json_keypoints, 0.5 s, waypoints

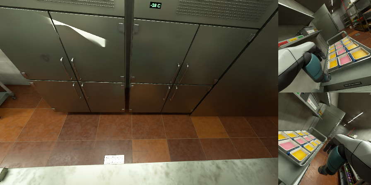R 705 -141 201, 42 5 -91, 90 11 42, 65, tips 21 15 153, 30 101 154, 6 101 154. L 640 190 201, 41 7 -91, -90 -13 -42, 66, tips 21 -15 154, 30 -101 155, 6 -101 155. Base. Camera 3540 -1430 1108, 17 64 -75, 98 -15 9
{"right": {"points": [654.9, -147.6, 310.0, 666.6, -146.3, 183.2, 743.5, -136.6, 219.1], "thumb": [21.3, 15.0, 153.4], "index": [30.1, 100.5, 154.2], "middle": [5.9, 100.9, 154.4]}, "left": {"points": [590.4, 182.0, 310.5, 601.1, 184.8, 183.5, 678.5, 195.6, 219.4], "thumb": [21.1, -14.6, 153.6], "index": [30.0, -100.8, 154.9], "middle": [5.7, -101.2, 154.8]}, "base": [0.0, 0.0, 0.000]}

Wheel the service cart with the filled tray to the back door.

{"right": {"points": [655.2, -146.1, 309.9, 666.9, -145.3, 183.1, 743.8, -135.9, 218.9], "thumb": [21.4, 14.7, 153.4], "index": [30.1, 99.8, 154.2], "middle": [5.9, 100.2, 154.4]}, "left": {"points": [590.8, 183.9, 310.9, 601.6, 186.4, 184.0, 679.0, 197.2, 219.9], "thumb": [21.2, -15.1, 153.5], "index": [30.0, -100.2, 154.9], "middle": [5.8, -100.6, 154.8]}, "base": [-66.2, 86.9, -0.107]}
